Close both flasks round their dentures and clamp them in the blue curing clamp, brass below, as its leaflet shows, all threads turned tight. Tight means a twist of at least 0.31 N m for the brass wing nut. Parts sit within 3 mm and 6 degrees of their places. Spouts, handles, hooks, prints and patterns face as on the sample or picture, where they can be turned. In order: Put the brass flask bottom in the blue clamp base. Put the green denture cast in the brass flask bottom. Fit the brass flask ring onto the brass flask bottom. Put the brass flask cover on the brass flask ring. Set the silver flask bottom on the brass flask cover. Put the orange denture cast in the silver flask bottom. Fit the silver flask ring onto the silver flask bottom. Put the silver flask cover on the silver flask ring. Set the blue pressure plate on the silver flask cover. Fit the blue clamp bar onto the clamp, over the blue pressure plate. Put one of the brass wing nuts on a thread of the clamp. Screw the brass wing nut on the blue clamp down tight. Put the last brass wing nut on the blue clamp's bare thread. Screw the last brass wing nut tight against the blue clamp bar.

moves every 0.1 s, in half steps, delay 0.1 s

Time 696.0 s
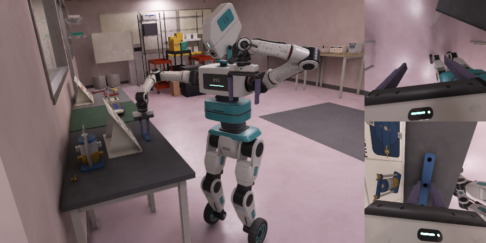C519 R427657658500600500594500535030e447567727 L568583558500600500426500568128e640536552

R480442520498502499500
R470420532
R463410542500508500500
R459410544502512501500
R457410545502516501500
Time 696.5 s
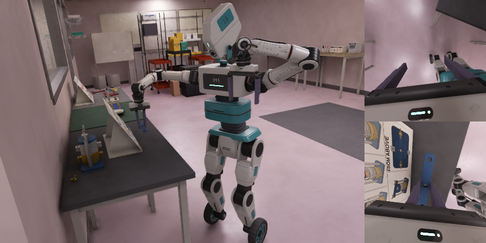C519 R421641665500600499595500532030e451567734 L568582558500600500426500568128e640536552

R456410547502518501500
R458410548500518500500
R459410547500520500500
R457410545502520501500
R456410544502518501500
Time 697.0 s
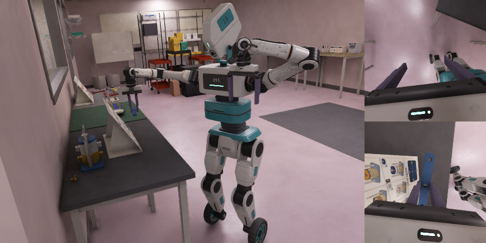C519 R409617679501600499599499516030e453566737 L568583558500600500426500568128e640536552

R457410545502516501500e493470482
R457412545502514501500e493464479
R460416542502510501500e494454475
R463428537e502442478
R474446528e504456485
